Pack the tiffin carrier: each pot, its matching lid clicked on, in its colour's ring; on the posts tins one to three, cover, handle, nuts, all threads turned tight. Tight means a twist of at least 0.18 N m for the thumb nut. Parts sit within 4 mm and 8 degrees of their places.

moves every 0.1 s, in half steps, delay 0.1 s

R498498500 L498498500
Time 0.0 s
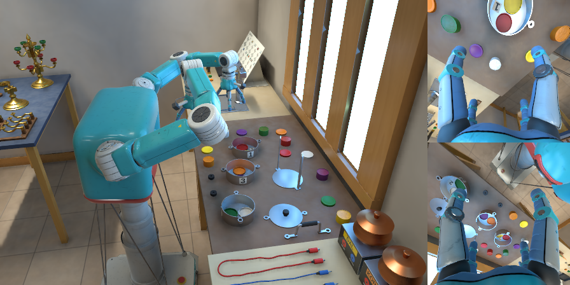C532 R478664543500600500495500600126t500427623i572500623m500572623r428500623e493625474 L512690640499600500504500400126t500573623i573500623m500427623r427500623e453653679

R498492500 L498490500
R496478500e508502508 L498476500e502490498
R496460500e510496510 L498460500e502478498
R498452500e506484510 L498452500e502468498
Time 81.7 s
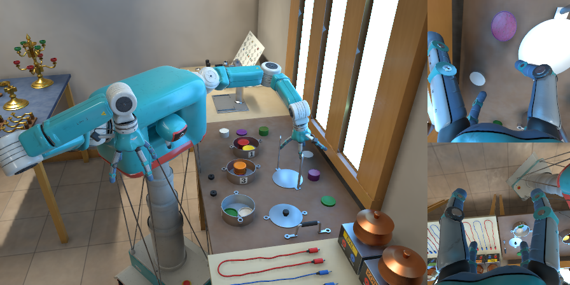C532 R440648456500600500567500574126t500427623i572500623m500572623r428500623e376620433 L590720578517598509474514404073t500544624i596500608m500458623r404500609e558655641

L493496518498486504500t500490499i498500502m500510499r503500503
L493496516498488502500t500499500i499500500m500501500r499500500
L493496518498488502500t500501500m500496500
L493496518498488502500i501500499
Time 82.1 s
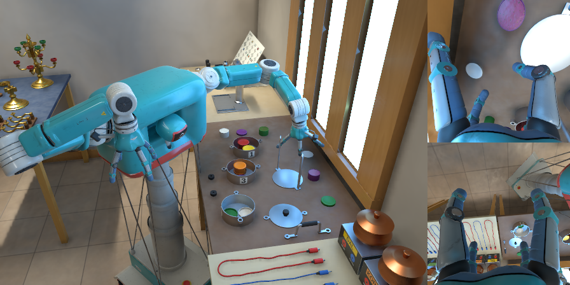C532 R440648456500600500567500574126t500427623i572500623m500572623r428500623e376620433 L588720582514599509483512402062t500539623i596500609m500464622r405500609e557653644

L495496514498492502500t500501500i503500497m500496500
L498498506500496502500i503500497
L498498502i503500497
Li502500498
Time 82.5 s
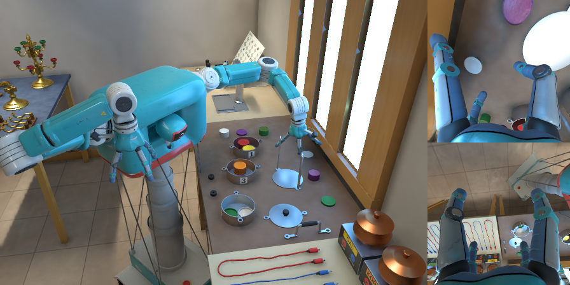C532 R440648456500600500567500574126t500427623i572500623m500572623r428500623e376620433 L587719585512599509490510401069t500542623i594500611m500459623r405500610e556652646

Li502500498
hold
Li502500498 B499500501
Li502500498 B493500508
Li502500498 B481500522
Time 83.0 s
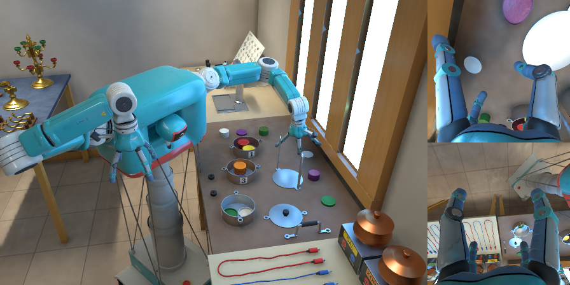C532 R440649456500600500567500574126t500427623i572500623m500572623r428500623e376620433 L587720585511599509490511401070t500542623i592500612m500459623r405500610e556652646

R496496506 L496496506i502500498 B468499538
L494494510 B458500550
R498496504 B449500561
L500498500 B443500574
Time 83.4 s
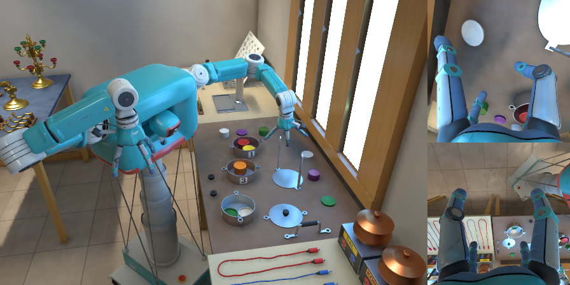C532 R438648464500600500560500580126t500427623i572500623m500572623r428500623e376620436 L574719606510599510499511401070t500542623i590500613m500459623r405500610e538652664

R500498502 B439500583
L498496502 B440501584
B443502589
R502498500 L500498502 B451502586
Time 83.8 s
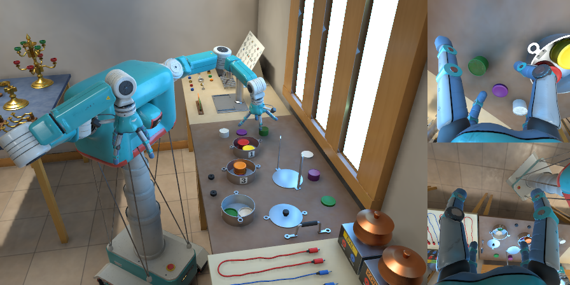C532 R433648481500600500547500589126t500427623i572500623m500572623r428500623e377620443 L544719643509599512515510402070t500542623i590500614m500459623r405500610e498652694

B459502578
L500498498 B470503564
R500498496 B483504547
L504500496
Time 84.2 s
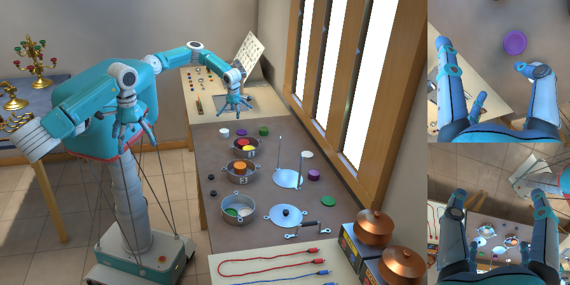C532 R432648494500600500533500594126t500427623i572500623m500572623r428500623e383620448 L518719670507599513529510405070t500542623i590500614m500459623r405500610e466651714

R504500498 L506500496
R496500496 L502496494
hold
hold
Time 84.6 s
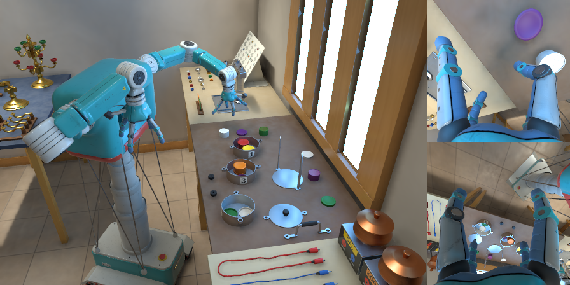C532 R437649496499600500528500596126t500427623i572500623m500572623r428500623e389620448 L514720676506599513534511407070t500542623i590500614m500459623r405500610e458652718

hold
hold
hold
hold
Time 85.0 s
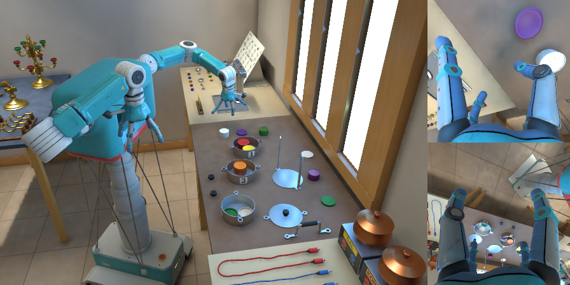C532 R436649496500600500528500596126t500427623i572500623m500572623r428500623e388620448 L513719676506599513534511407070t500542623i590500614m500459623r405500610e458652718

L500498498500498500500 B500500500
L511502486498490502500
L521508471496482502500
L528514457492474502500
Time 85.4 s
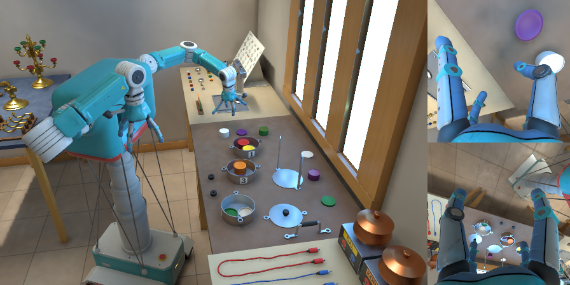C532 R437649496500600500528500596126t500427623i572500623m500572623r428500623e389620448 L515720675505599513537510408070t500542623i590500614m500459623r405500610e460653717

L534516451492468502500
L538520450490464502500
L536524452490464502500
L532524455490466500500
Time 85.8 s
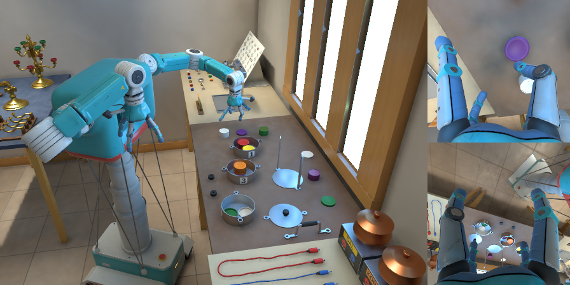C532 R436649496500600500528500596126t500427623i572500623m500572623r428500623e389620448 L522724665501600508558506418070t500542623i590500614m500459623r405500610e467661709

L528524459492466500500
L521524471494472500500
L511522484494480498500
L502512494496490498500
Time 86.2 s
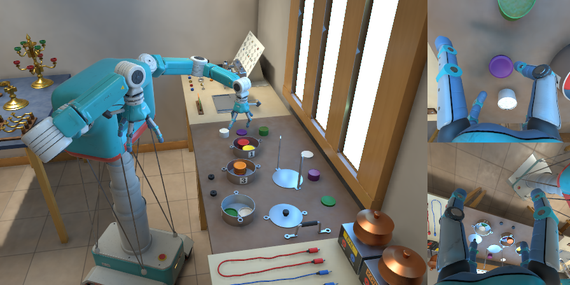C532 R436649496500600500528500596126t500427623i572500623m500572623r428500623e389620448 L528730656499600502576502435070t500542623i590500614m500459623r405500610e473667701

hold
hold
hold
L500514500500500500500
